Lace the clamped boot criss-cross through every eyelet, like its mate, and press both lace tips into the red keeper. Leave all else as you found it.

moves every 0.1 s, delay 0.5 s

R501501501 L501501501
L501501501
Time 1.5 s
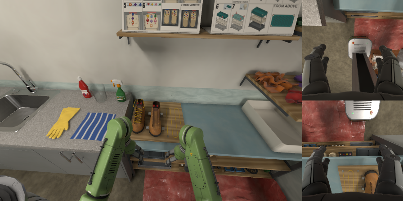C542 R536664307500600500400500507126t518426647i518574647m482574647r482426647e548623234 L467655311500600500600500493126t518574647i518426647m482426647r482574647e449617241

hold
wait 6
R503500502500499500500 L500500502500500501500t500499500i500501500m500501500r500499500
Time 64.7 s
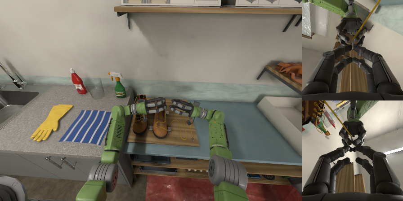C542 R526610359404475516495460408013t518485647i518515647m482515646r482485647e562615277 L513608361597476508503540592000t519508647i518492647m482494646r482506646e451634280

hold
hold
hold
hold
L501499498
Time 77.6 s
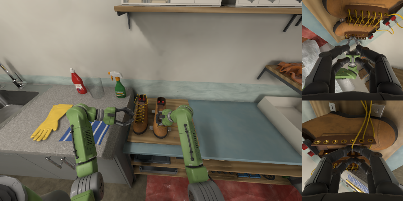C542 R511649366464577552498555417000t518491646i518508647m482507647r482496647e544629262 L468627352585545528502444583014t518515647i518485646m482486646r482515646e438636271

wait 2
R499500499500500501500
R496500499500499501500
R495501500500499501500
R495501500500499501500
R495502500500500500500
R496502500500501498500
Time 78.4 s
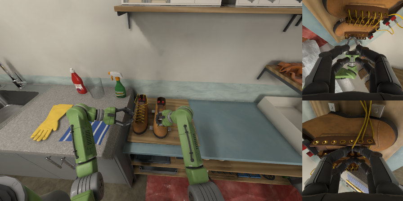C542 R511649366464577553498556417000t518491646i518508647m482507647r482496647e544629261 L468627352585545528502444583014t518515647i518485646m482486646r482515646e438636271

R496502500500502497500
R495502500500502497500
R497502499500501498500
R500501499500500499500
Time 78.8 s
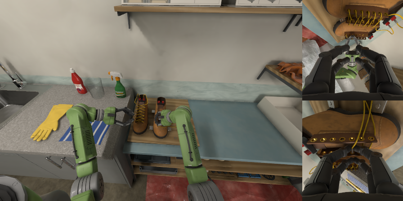C542 R509649366462576552498556417000t518491646i518508647m482507647r482496647e544629262 L468627352585545528502444583014t518515647i518485646m482486646r482515646e438636271

hold
hold
hold
hold
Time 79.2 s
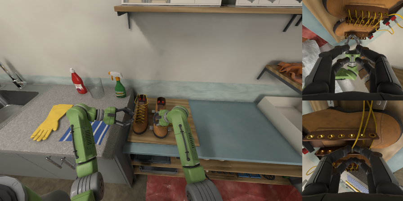C542 R507650367467578553498556417000t518491646i518508647m482507647r482496647e542629263 L468627352585545528502444583014t518515647i518485646m482486646r482515646e438636271

hold
Rt500508496i500488494m500486493r500513493
Rt500502498i500496497m500495496r500504496
Rt500496500i500504500m500504499r500493499
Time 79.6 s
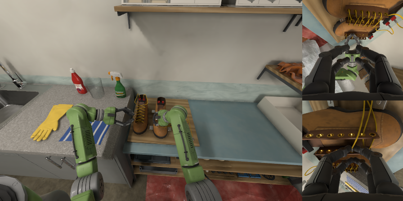C542 R507650367467578553499556417000t518491646i518508647m482507647r482496647e542629263 L468627352585545528502444583014t518515647i518485646m482486646r482515646e438636271

Rt500494500i500507500m500508499r500489499
Rt500494500i500507500m500507500
Rt500497501
hold
Ri500500501
hold
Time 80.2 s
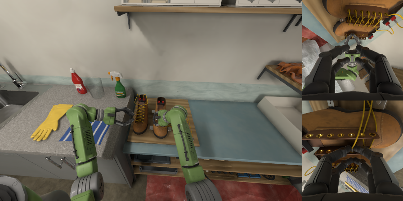C542 R507650367467578553499556417005t518489646i518510646m482509646r482493646e542629263 L468627352585545528502444583014t518515647i518485646m482486646r482515646e438636271

hold
hold
R500493494500503495500
R499487490500507490500
R496486489500509488500
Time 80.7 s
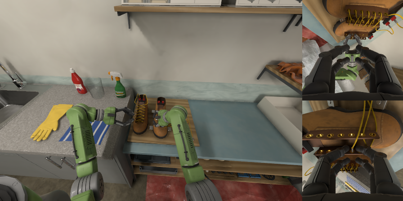C542 R507650367467578553499556417014t518485647i518515647m482515646r482485646e542629263 L468627352585545528502444583014t518515647i518485646m482486646r482515646e438636271

R494490492500509487500
R491495496500510486500
R489501499499510485500
R487503501500510485500
R488503501500509486500
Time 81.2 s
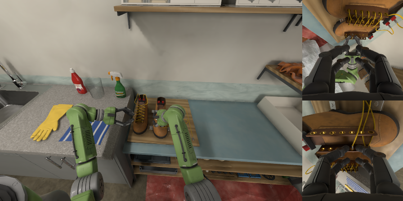C542 R506647364478581555499556417014t518485647i518515647m482515646r482485646e539627262 L468627352585545528502444583014t518515647i518485646m482486646r482515646e438636271

R491506503500508489500
R495510505501506492500
R499513506500503495500
R502512507500501498500
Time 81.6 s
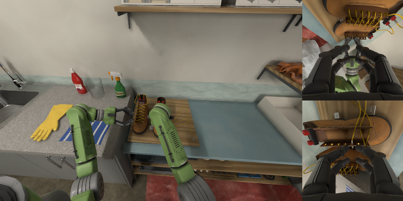C542 R502645364506583555498556417014t518485647i518515647m482515646r482485646e532624265 L468627352585545528502444583014t518515647i518485646m482486646r482515646e438636271

R504510506
R505508504
hold
hold
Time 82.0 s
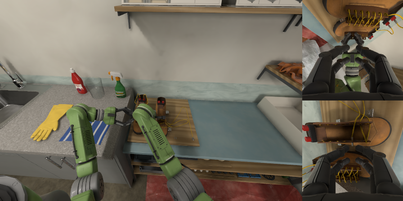C542 R500649366522581554498556417014t518485647i518515647m482515646r482485646e526622269 L468627352585545528502444583014t518515647i518485646m482486646r482515646e439636271

hold
hold
hold
hold
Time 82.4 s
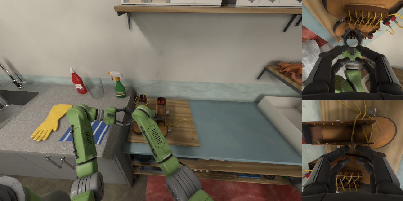C542 R501652368523581554498556417014t518485647i518515647m482515646r482485646e526623270 L468627352585545528502444583014t518515647i518485646m482486646r482515646e438636271

hold
Rt500506499i500494499m500496500r500504500
hold
Rt500506500i500494500m500496501
Rt500504500i500496500m500495500r500504500
Rt500499500i500501500m500495500r500504500
Rm500494500
Rr500504501
